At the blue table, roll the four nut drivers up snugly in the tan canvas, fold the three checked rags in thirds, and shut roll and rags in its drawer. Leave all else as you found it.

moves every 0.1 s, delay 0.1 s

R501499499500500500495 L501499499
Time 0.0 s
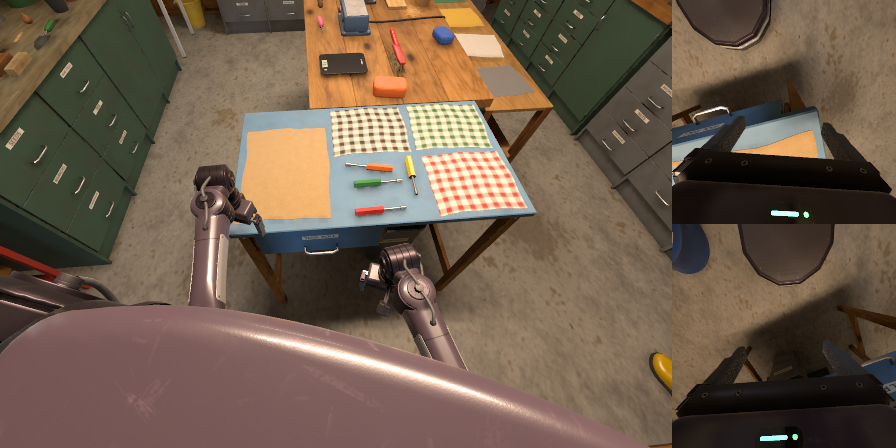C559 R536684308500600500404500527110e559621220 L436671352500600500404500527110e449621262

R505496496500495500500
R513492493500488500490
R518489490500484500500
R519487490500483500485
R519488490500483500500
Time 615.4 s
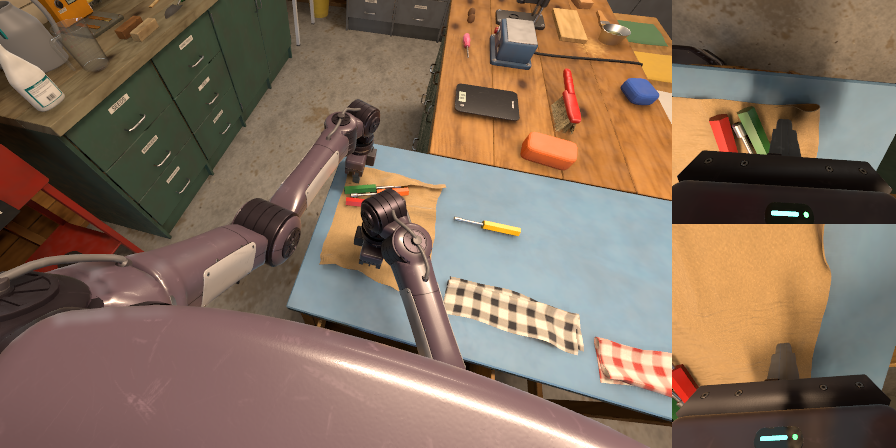C559 R525656321500600500472500404000e549620236 L519656385500600500528500596000e475594305

R501507499
L499500499
R500506499
R500506497
R499506493 L500500499
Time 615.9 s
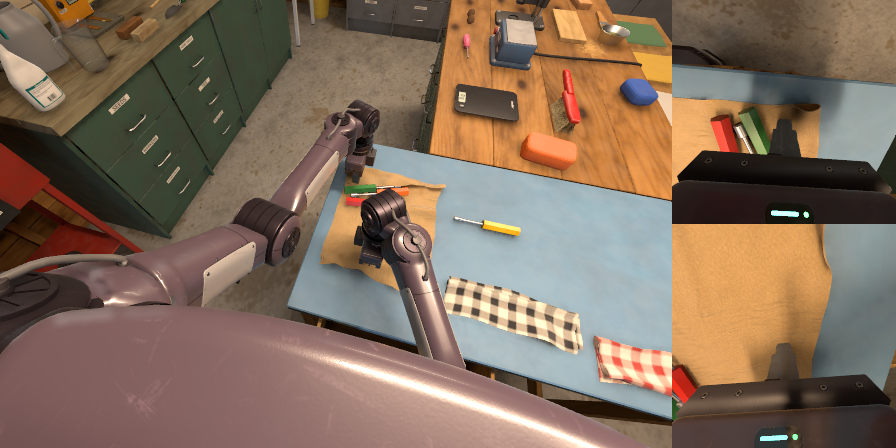C558 R525657322500600500472500404000e549620237 L519656385500600500528500596000e475594306

R498506489
R497506486 L500500498
R497506486
R497506486
R497506486 L500499499
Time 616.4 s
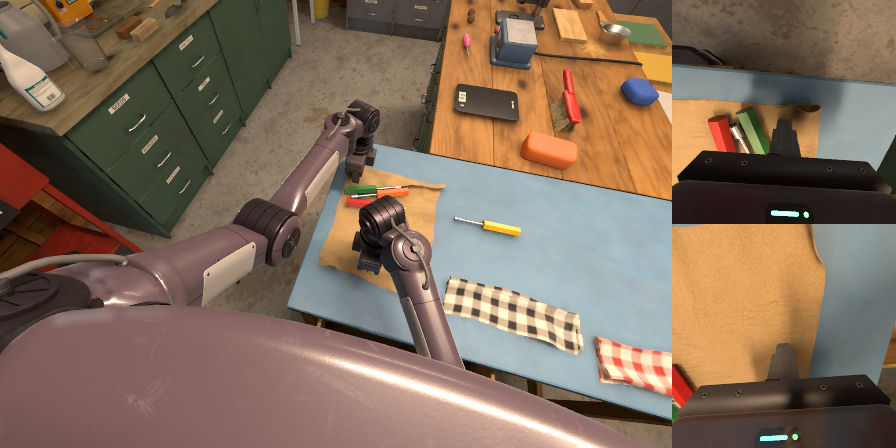C559 R524657318500600501472501404000e550620233 L519656385500600500528500596000e475594306

R498506486
R498507486
R497507485
R497507485
R498507486
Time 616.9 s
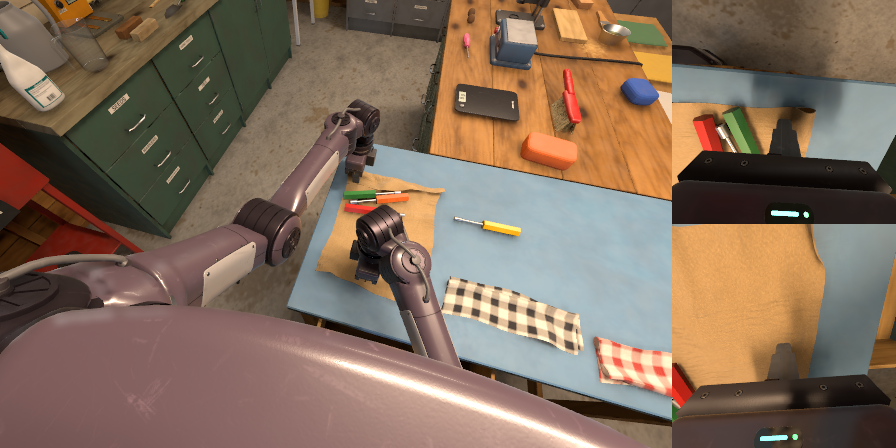C559 R522657312500600501472501404000e551621228 L519656385500600500528500596000e475594306

R498506486
R497506485
R497506486
R498507486
R498507488
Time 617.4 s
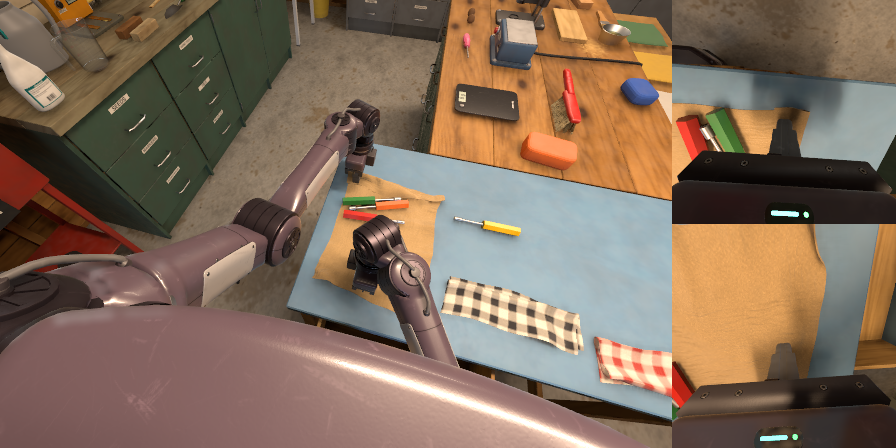C559 R521657307500600501472501404000e552621224 L519656385500600500528500596000e475594306

hold
hold
R500506495
hold
hold
hold
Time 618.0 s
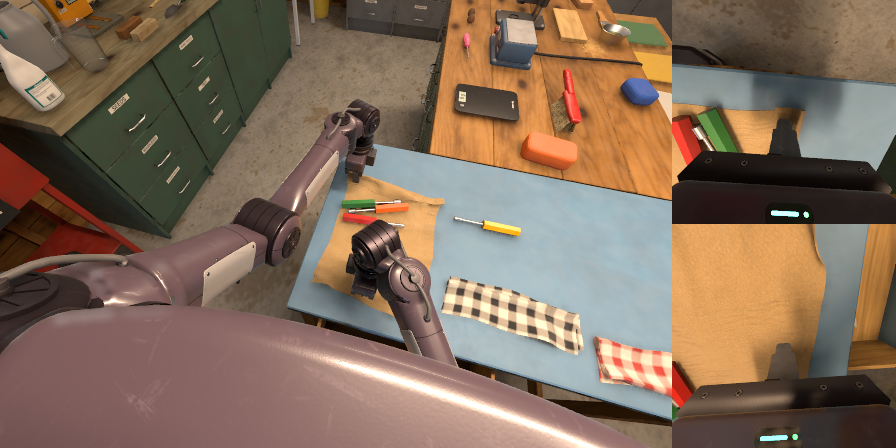C559 R520657305500600501472501404000e552621222 L519656385500600500528500596000e475594306

hold
R500507496
R500507494
R499506490498499499500
R498506487
R498506487
R498507487 L500500498
R498507487
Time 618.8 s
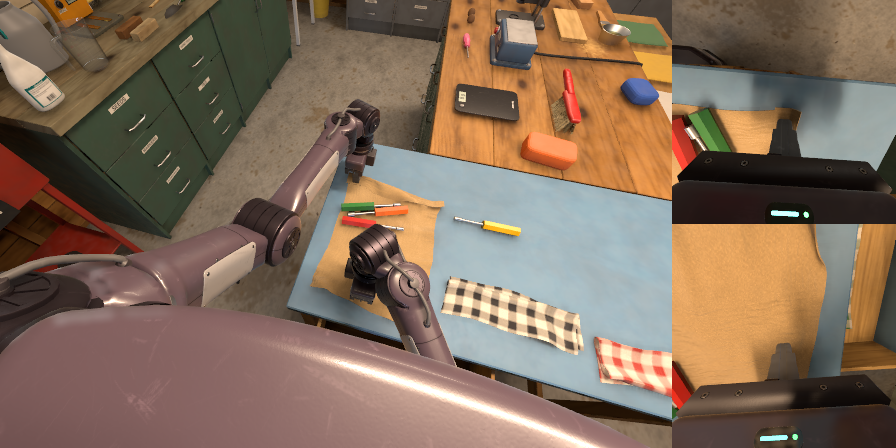C559 R519657302500600500473501404000e553621220 L519656385500600500528500596000e475594306

R498506486
R498507486498500500500
R498507489
hold
hold
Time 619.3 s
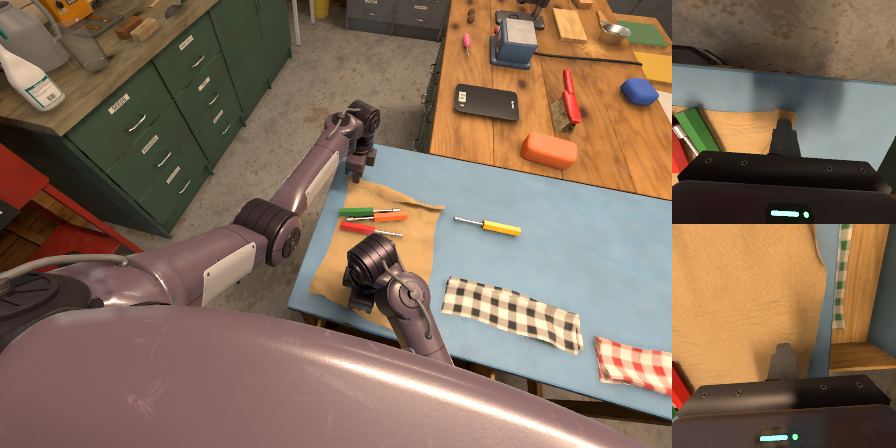C559 R518657298500600500473500404000e554621217 L519656385500600500528500596000e475594306

hold
hold
hold
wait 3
L500499501
L501499504501500500500
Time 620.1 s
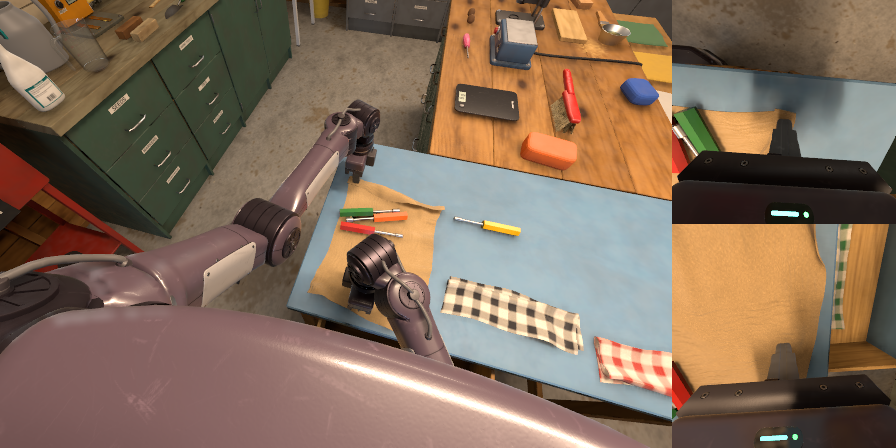C559 R518657298500600500473500404000e554621217 L519656385500600500528500596000e475594306

L502500506502500500500
L503500507
R500506495 L503499506502500499500
L503500506
L502499506502500500500
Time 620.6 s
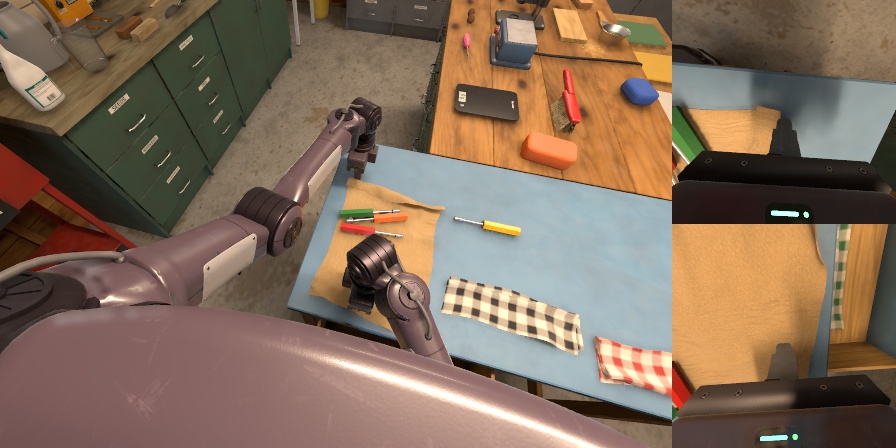C559 R518657297500600500473500404000e554621217 L520656388501600502528498596000e476591308

L502499506
L502499505501500499500
L503499505502500499500
L502500503
hold
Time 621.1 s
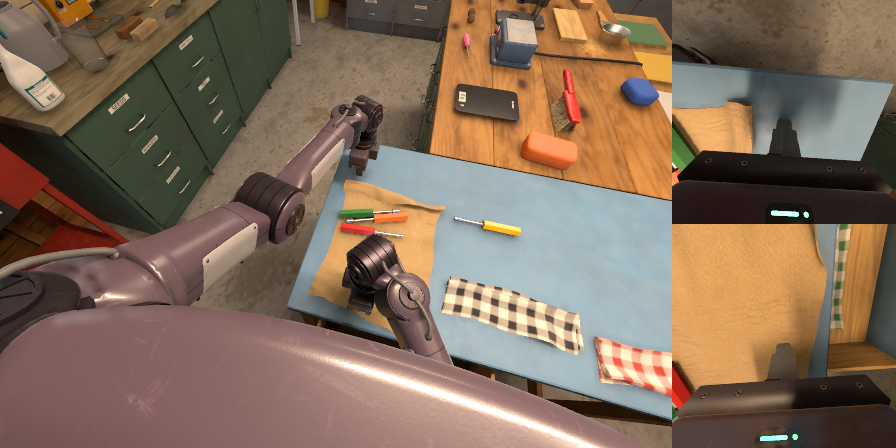C559 R518657297500600500473500404000e554621217 L522656392501600505528495596000e477586311

hold
L499497498
R501503496500500499500 L498490497502500500500
R503500496 L496483496503500499500
R503496497501500499500 L495481495504500499500
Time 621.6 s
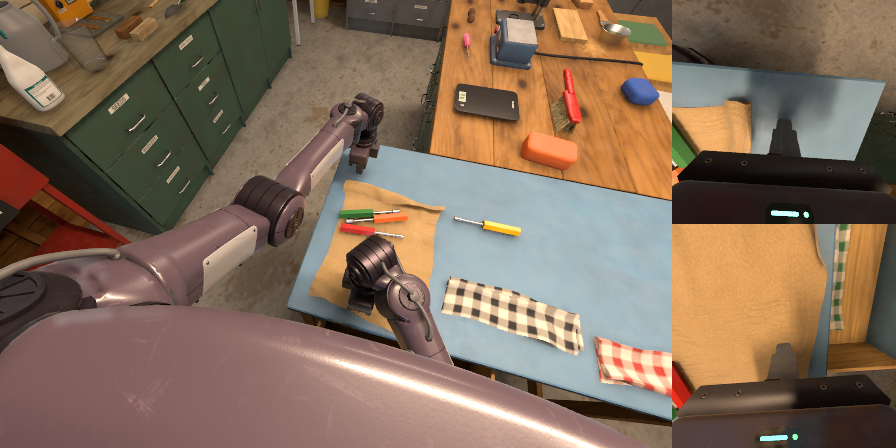C559 R518657297501600500473500404000e554621216 L521654392502600507528493596000e477587311

R503493499502500499500 L496481495504499499500
R505491501503500500500 L496482493503499499500
R509491503503500500500 L494484490503500499500
R518491508503500499500 L491487480
R527491513503500499500 L489490470
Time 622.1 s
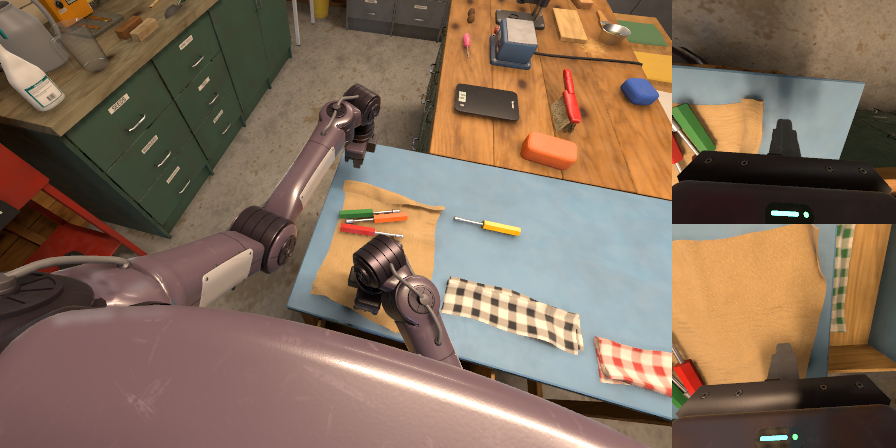C559 R522653298502600505473505404000e556621216 L519644388504599514527486595000e473597304

R532491515503500499500 L488492466500500500500
R532492516502500499500 L488494464
R531492517503500499500 L488495464
R530492517503500499500 L488496465
R527494519503500499500 L489497465
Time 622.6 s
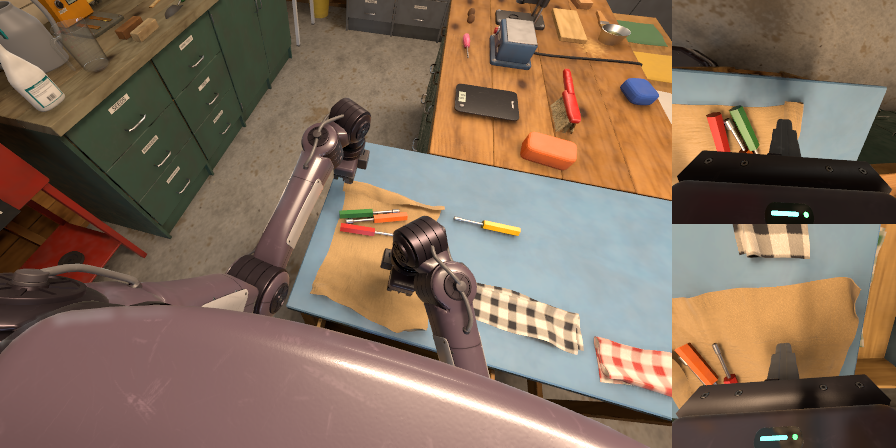C559 R540648307503599510473510404000e555621218 L512640370504599514527485595000e469610288

R523496521 L491499464
R518498522502500499500 L493502463499500500500
R514499523 L494504463498500500500
R512500524 L495505463498500501500
R511501525 L495506463498500501500
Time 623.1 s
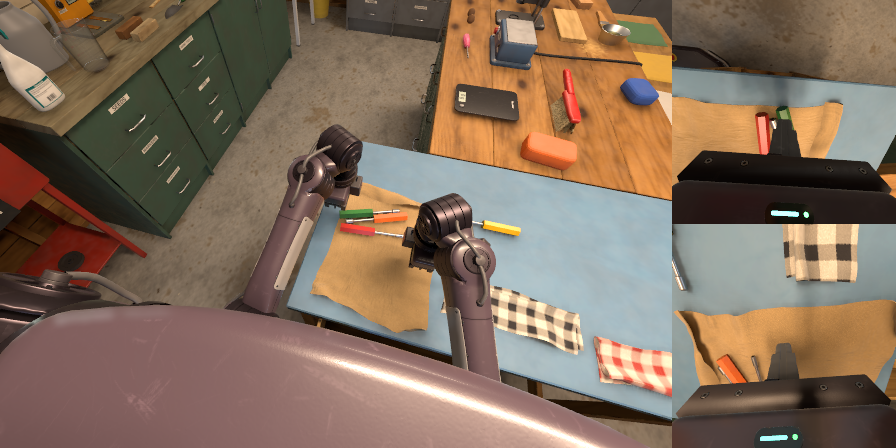C559 R551647320504599513473513405000e555621227 L507641350504599513527487595000e466618271

R510501526501500499500 L494506463
R509501526 L495506463498500500500
R510501525502500500500 L495506463
R510501525 L495506463498500501500
R510501525 L495506463
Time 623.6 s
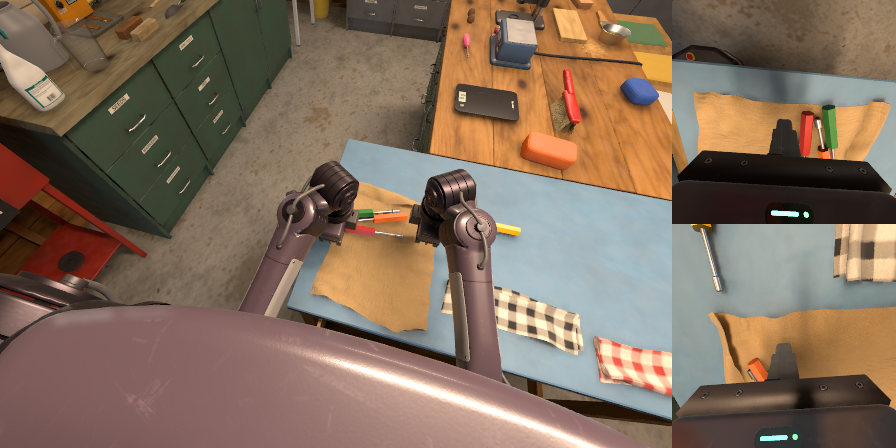C559 R557648335505599514473515405000e556620240 L504644330503599510527489596000e459621254

R510502526 L495506463498500501500
R509503526501500499500 L495508464
R509504524502500499500 L495510466498500500500
R507506517 L497510476497500500500
R505508511502500500500 L499509487497500501500
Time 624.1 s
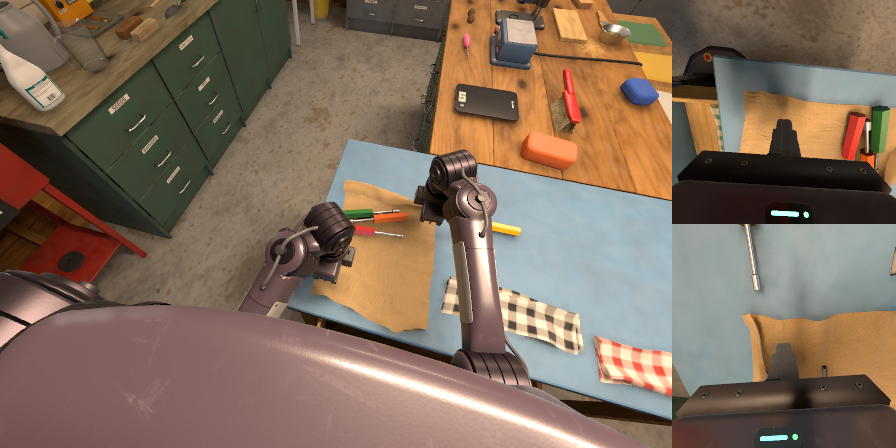C559 R562650349505599515473516405000e560616252 L502649311502600507527493596000e449620240

R503509508 L499510494497500501500
R502510506502500499500 L499511496497500501500
R501511505502500499500 L499511497497500501500
R501509504502500500500 L499510497497500501500
R501505502 L499506498
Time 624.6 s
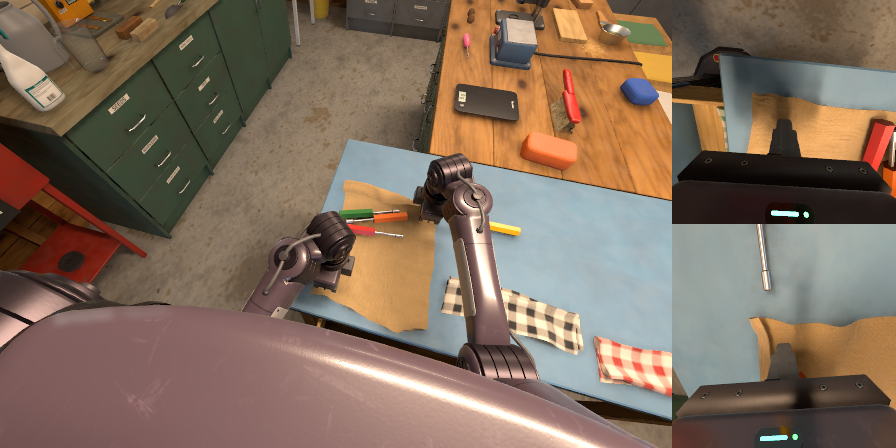C559 R563655353506598518473519405000e562615254 L501654308500600502527498596000e449620238

hold
hold
hold
L501499500
hold
L500501499
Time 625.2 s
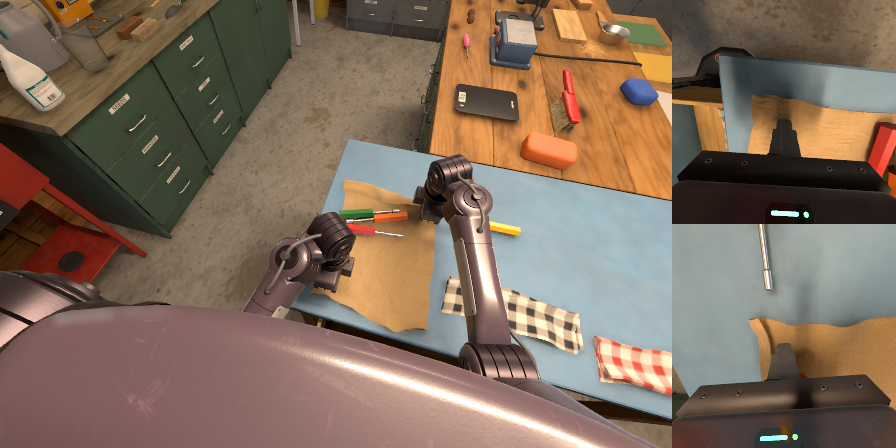C558 R564656354506598519473520406000e563614255 L501656308500600500527500596000e449620238

L500503499
L500504499
L500504499
hold
hold
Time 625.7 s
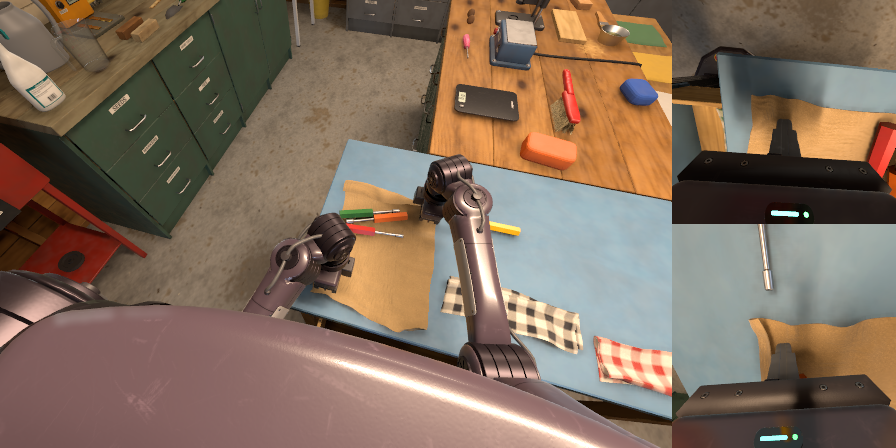C558 R564656354506598519473520406000e563614255 L501657308500600501527500596000e449620238

hold
R500501504501499500500
R500500509501498499500
R500500510501498499500
R501499510502498500500
R501498510502498500500
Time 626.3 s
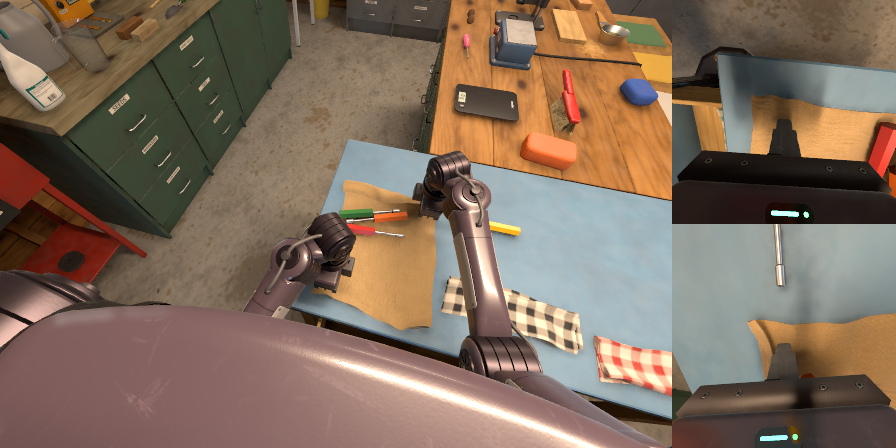C558 R564656358506598521476521405000e564613257 L501657308500600500527500596000e449620238

R500498511502498500500
R500498511502498500500
R500498510502498500500
R499497510502498499500
R498497510501497499500
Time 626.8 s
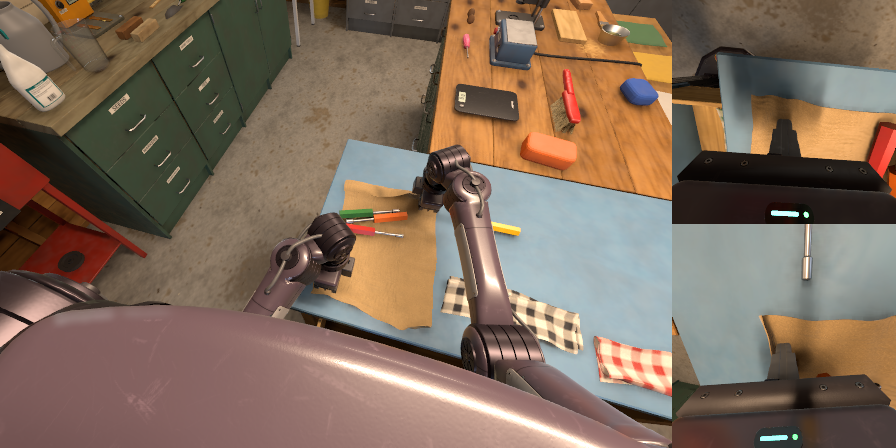C558 R564655364505597524480525405000e564611261 L501656308500600500527500596000e449620238

R495499509501497500500
R491499508501496500500
R490499507500496500500
R489499506500496500500
R489499506500496500500
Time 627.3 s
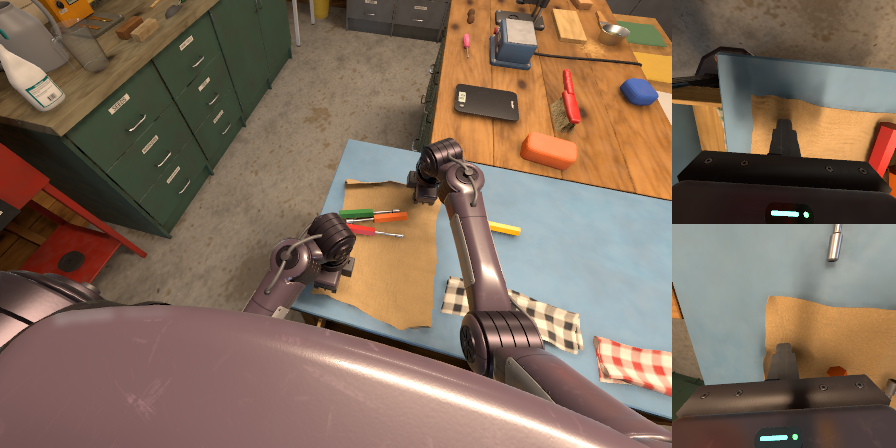C558 R560655369504597525486526404000e564608266 L501656308500600500527500596000e449620238

R489500506500496500500
R489499506500496500500
R489499506500496500500
R489500506500496500500
R489499506501496500500
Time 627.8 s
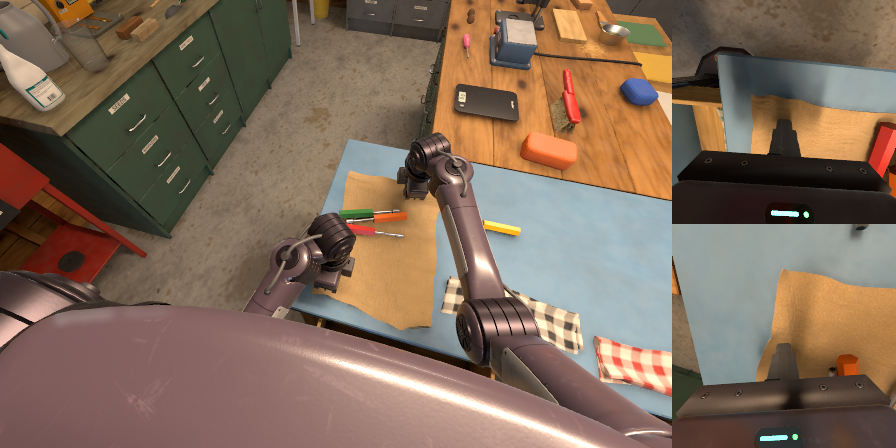C558 R554655373502597525494525403000e562606269 L501656308500600500527500596000e449620238

R489499505500497500500
R489499505500497500500
R488499506500497501500
R488500505500498501500
R489499505500498500500
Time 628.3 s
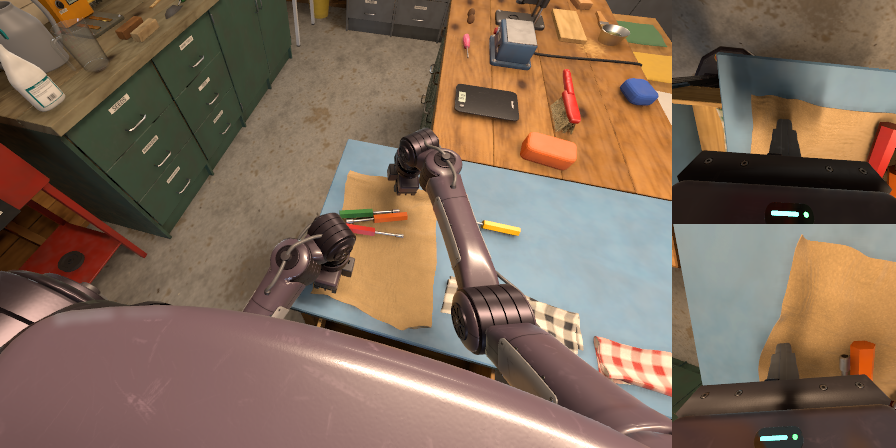C558 R548655377500597525500525403000e560602273 L501656308500600500527500596000e449620238

R489500505500498500500
R489499505501498500500
R489499505501498500500
R489500505500498500500
R489499505500498500500
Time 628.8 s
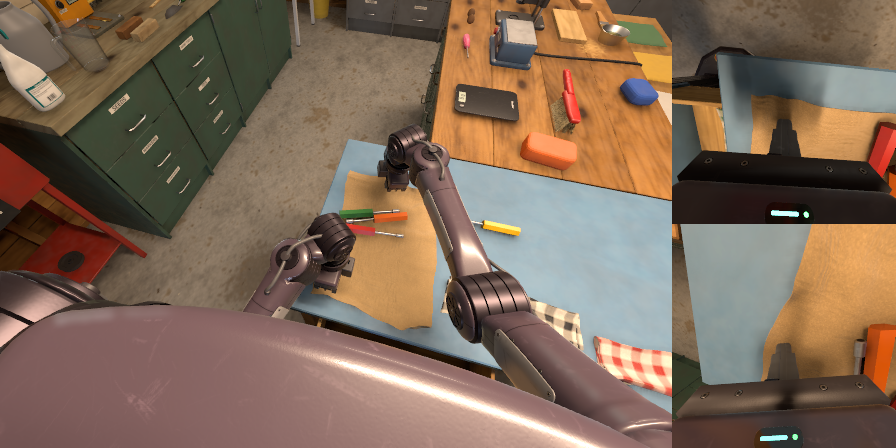C558 R541655380499597526503526403000e558599277 L501656308500600500527500596000e449620238

R489499504500498500500
R490499504500498500500
R494499502
R498499500
hold
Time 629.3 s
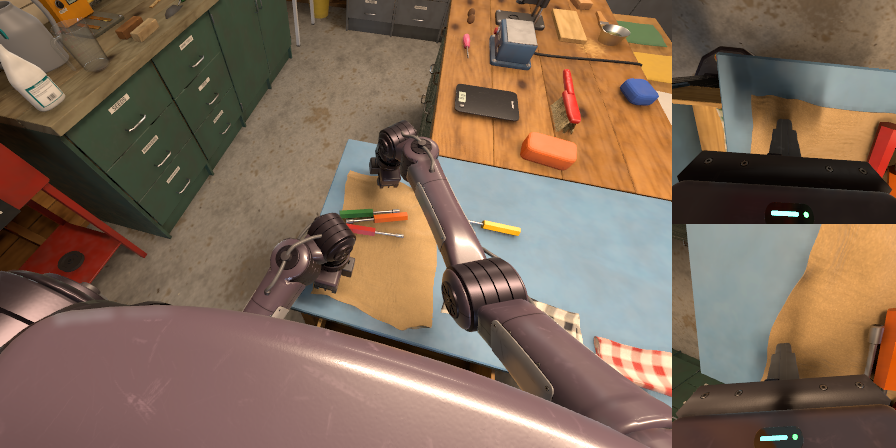C558 R537655382499597526506526404000e556595280 L501656308500600500527500596000e449620238

hold
R500492497499500500510
R500484494497499500514
R500482490496499500500
R500484486495500500524
R499488480495500500500
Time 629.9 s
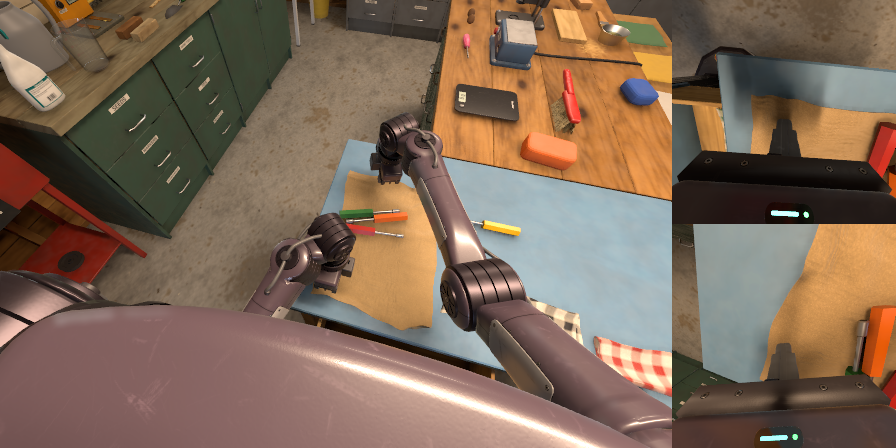C559 R537650380499598522507522403000e555596280 L501656308500600500527500596000e449620238

R498492477495500500500
R499496484
Re503497504
Re507491509
Re506490509
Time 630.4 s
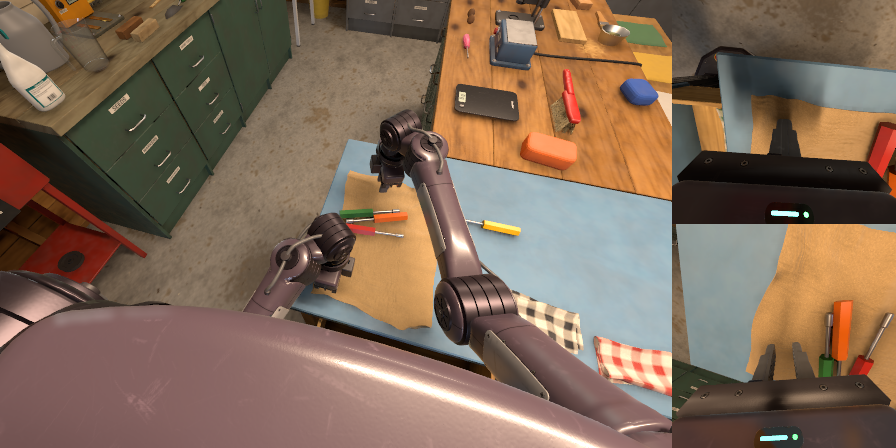C558 R536646372498599516507516402024e554599277 L501656308500600500527500596000e449620238

Re505491509
R500498493498500500510
R499495482496500500500e494504496
R498495481497500500500e494503497
R499497490e501494505
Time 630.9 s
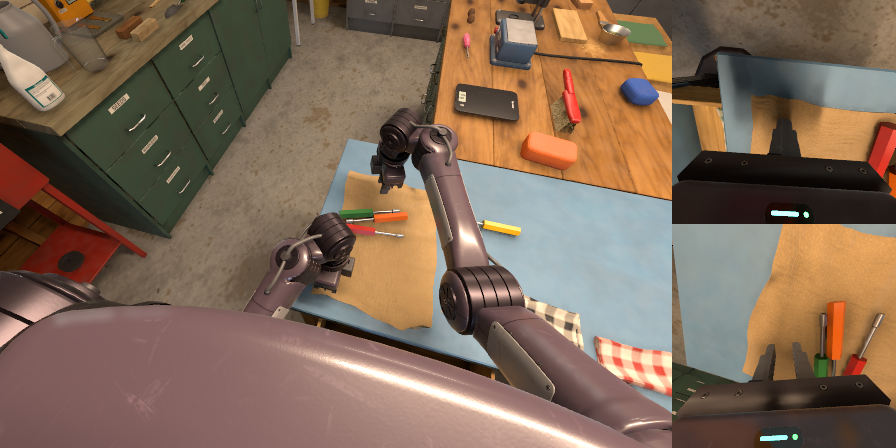C559 R536645369499599513507513401025e554597278 L501656308500600500527500596000e449620238

Re506488511
Re509485513
Re510484513 L499505499
Re511483513
Re511483513 L499504499
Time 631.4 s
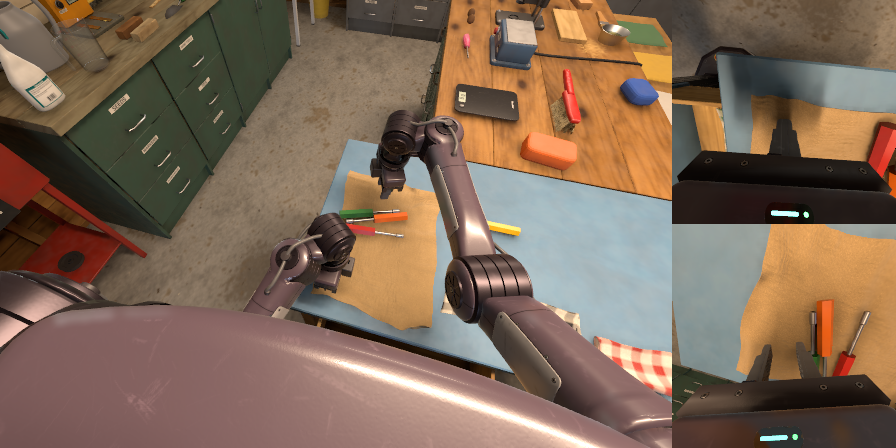C558 R535645367499599512507512401034e557593283 L501657308500600500527500596000e449620238

Re512482512
Re511482511
R500499499e510483510
Re509484509
Re509483508
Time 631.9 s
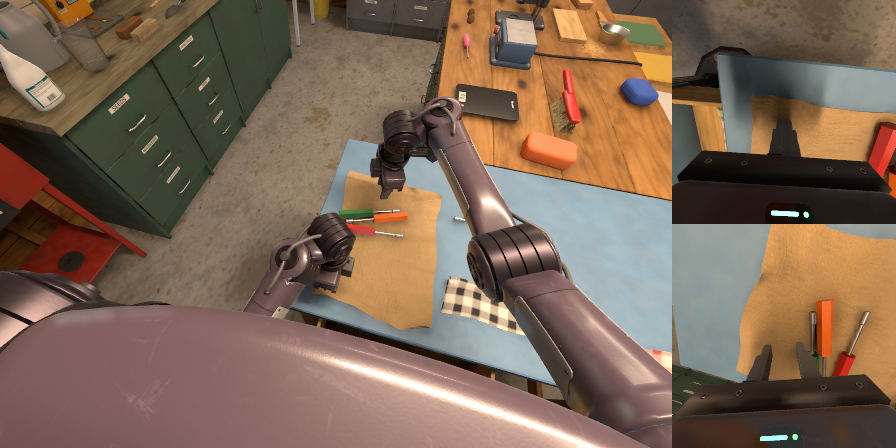C558 R535645367499599512507512401034e563584288 L501656308500600500527500596000e449620238

Re507484507
Re506484507
Re506484507
Re505484506
Re504483506
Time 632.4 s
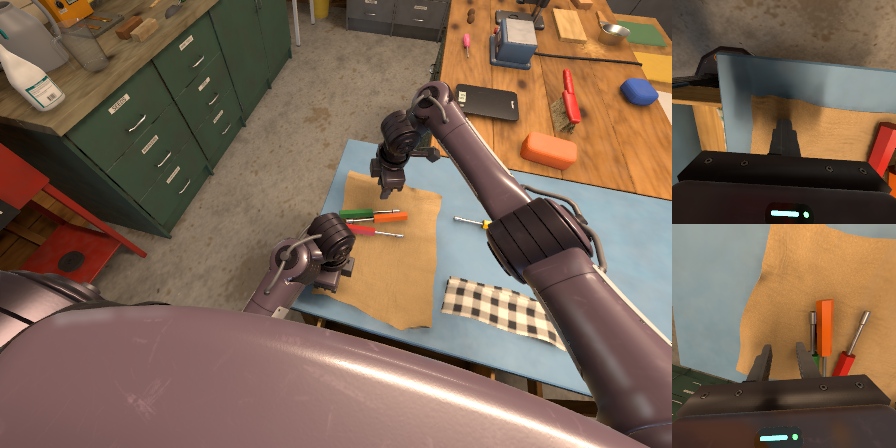C558 R535645367499599512507512401034e568575292 L501656308500600500527500596000e449620238

Re503483506
Re502484505
Re501484505
Re500484505
Re499484505 L500505499
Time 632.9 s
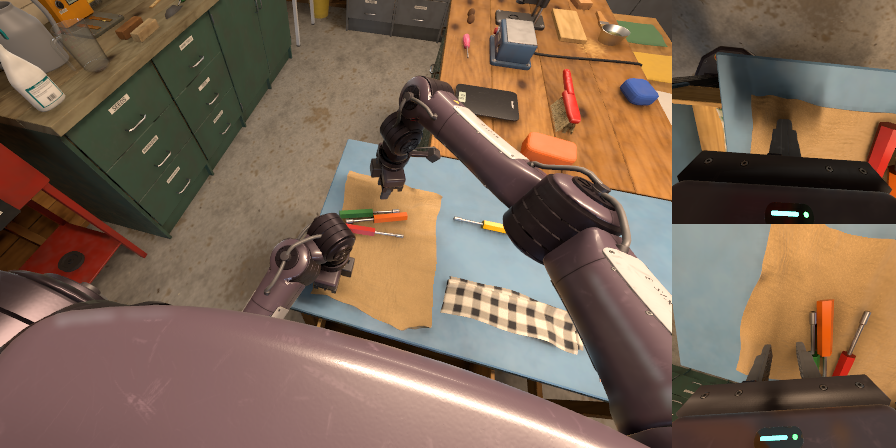C558 R535645367499599512507512401034e571567294 L501656308500600500527500596000e449620238

R500500499e499483504
Re498482504 L499504499
Re497482504
R500497492499500500511
R499495481497500500500e509492501
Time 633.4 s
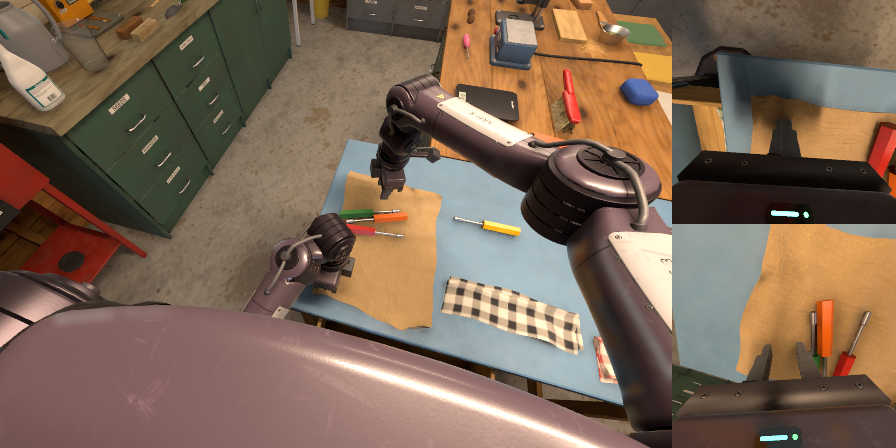C559 R535645367499599512507512401034e571557297 L501657308500600500527500596000e449620238

R498495474495500500522e511492499
R498497473494500499500e507492498
R497501477495500499500e503495499
R497505484496500500500e500497499
R498508489497500500500e496500502
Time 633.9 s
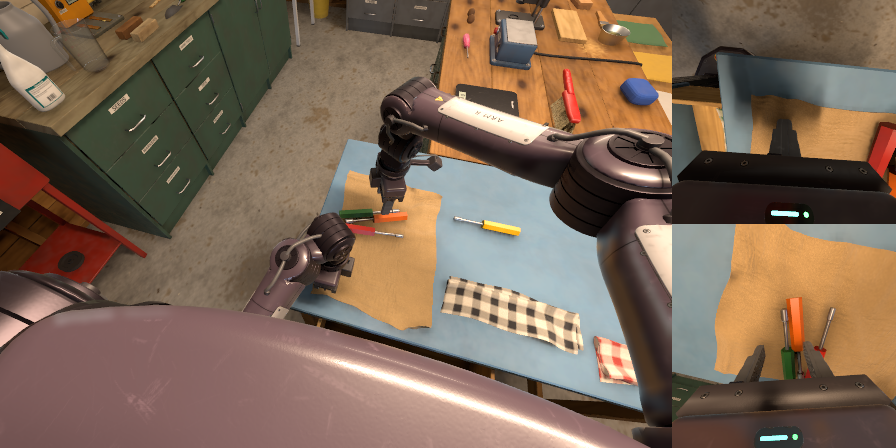C558 R534643355500600504507504400056e576553296 L501656308500600500527500596000e449620238

R499510493498499500500e495503502 L500505499
R499508495e496503502
R500504498499500500500
L499504499
hold
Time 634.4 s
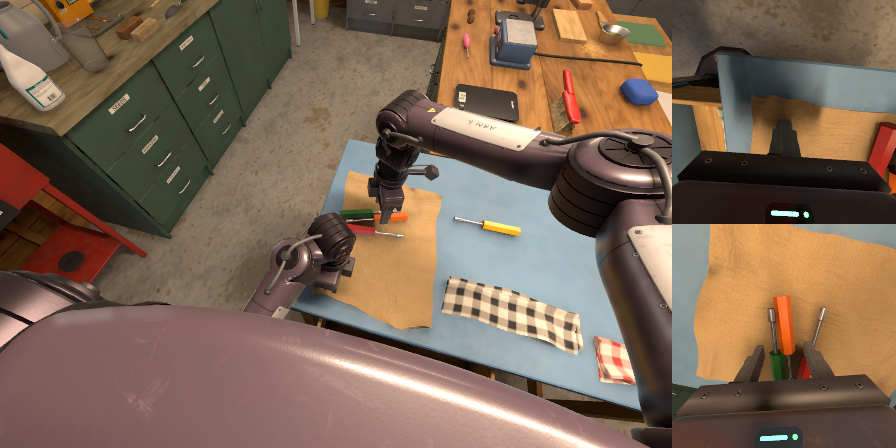C558 R534648352500600500507500400056e575553296 L501657308500600500527500596000e449620238

R500499499
hold
hold
R500503499
R500507499500500500497
R500509499
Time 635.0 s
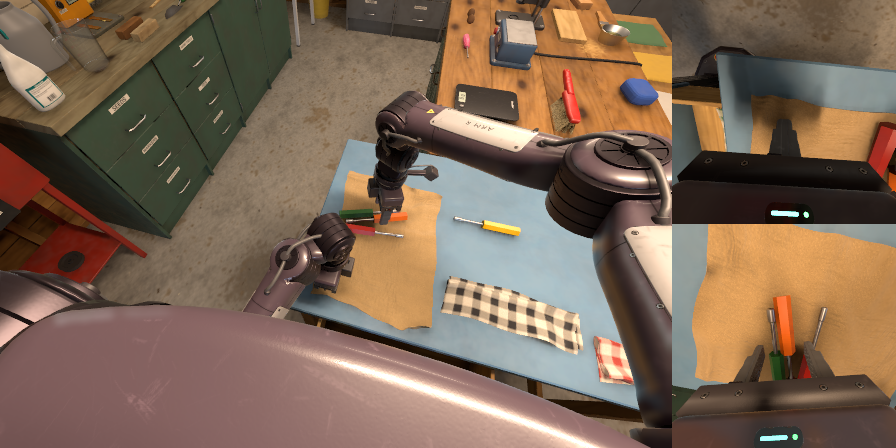C558 R533649351500600500507500400056e575554296 L501657308500600500527500596000e449620238

R500508500
R500508500
R500508499
R500508499
R500508499
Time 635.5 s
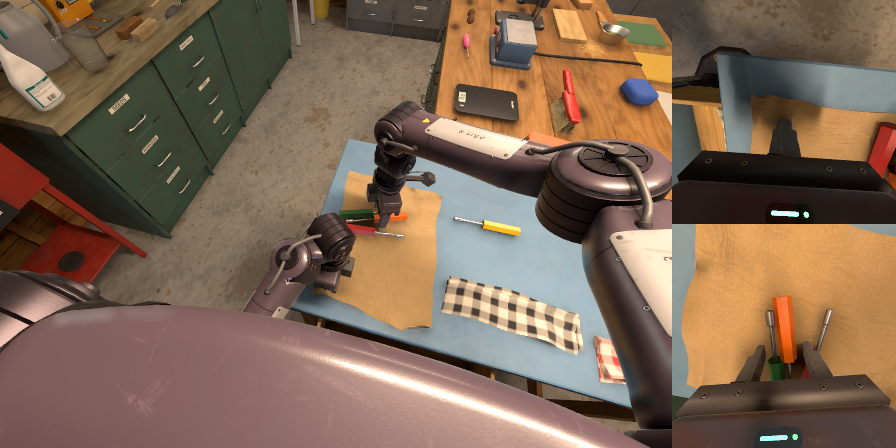C558 R533654352500600500507500400053e573556296 L501657308500600500527500596000e449620238

R500505499500499500500
hold
hold
R500499500501500500496
hold
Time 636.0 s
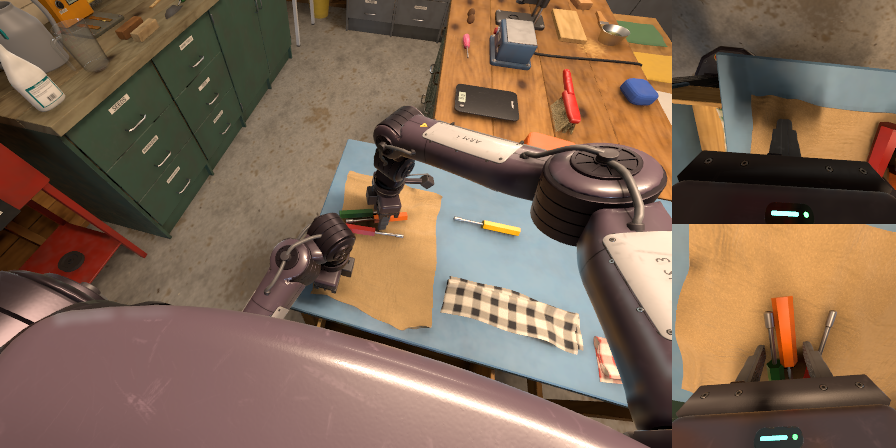C558 R533656352500600500508500400053e573558296 L501657308500600500527500596000e449620238

hold
hold
hold
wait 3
R500499499500500500496
hold
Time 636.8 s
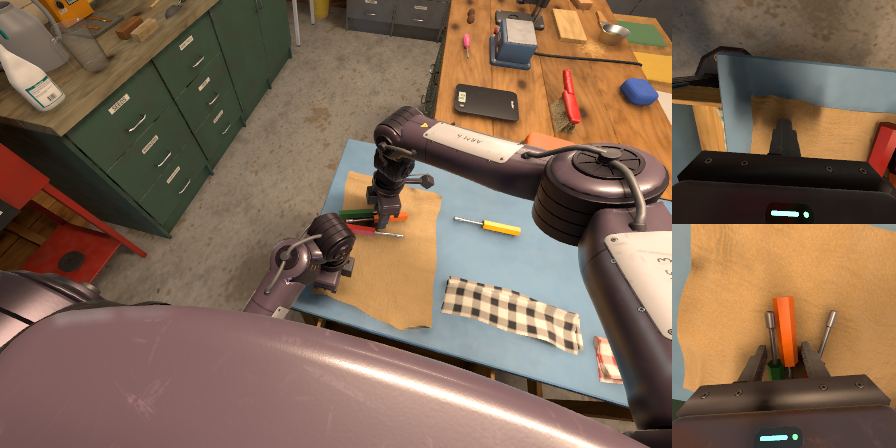C558 R533656352500600500508500400049e573558296 L501657308500600500527500596000e449620238

R500500499500500500496
hold
R500500499500500500496
R500499499
R500499499500500500496
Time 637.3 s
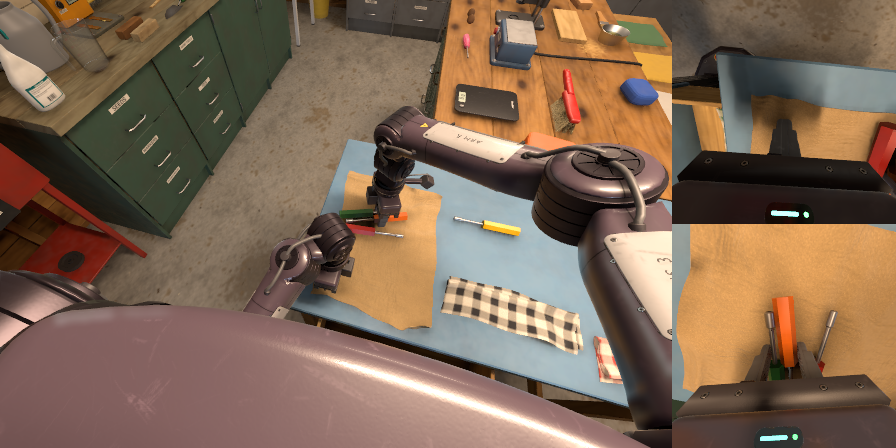C558 R533656352500600500508500400037e573558296 L501657308500600500527500596000e449620238

hold
R500499499500500500496
hold
hold
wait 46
R500497499500501500500
